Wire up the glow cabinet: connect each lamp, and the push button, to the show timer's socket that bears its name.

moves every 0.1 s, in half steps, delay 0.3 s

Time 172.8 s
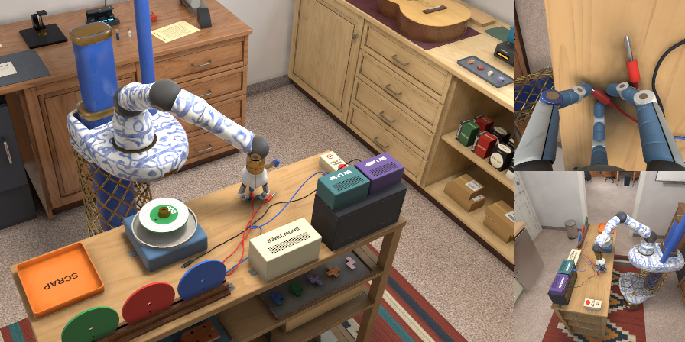C540 R509839625497597524510524403026t500479647i518510646m481510646e444738612

hold
Rm501502500
hold
hold
Ri501502501m500502501
hold
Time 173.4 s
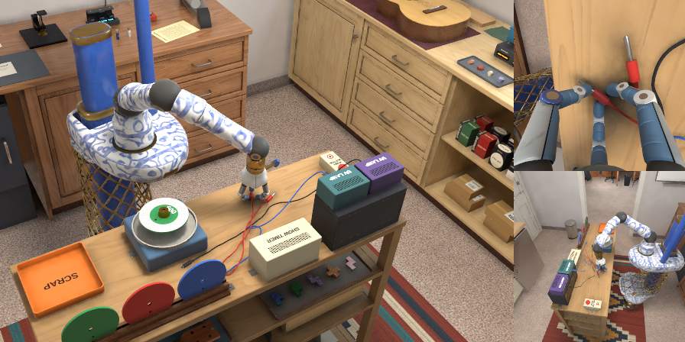C540 R510839625497597524510524403026t500479647i518510646m481510646e444738612

R502506498
R502502498
R504500498
Ri501502501m499502501
Ri501501500m499501500
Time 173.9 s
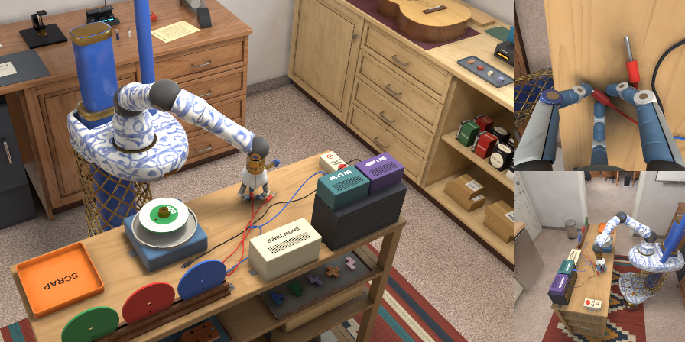C540 R510839625498597524510524403026t500479647i518510646m482510646e444738612

R502502498i500499500m500499500
hold
Ri498498500m502498500
hold
Ri497499500m502498500
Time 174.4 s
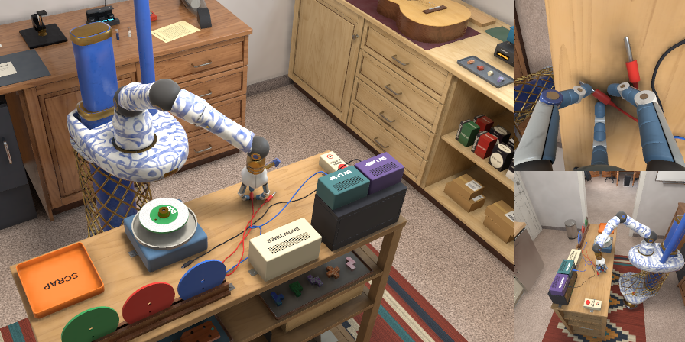C540 R509839625497597524510524403027t500479647i519511647m482511647e444738612

Ri497499500m502498500
Ri497498500m502498500
Rm503499500
Ri498498500m503499500
Ri497498500m503499500
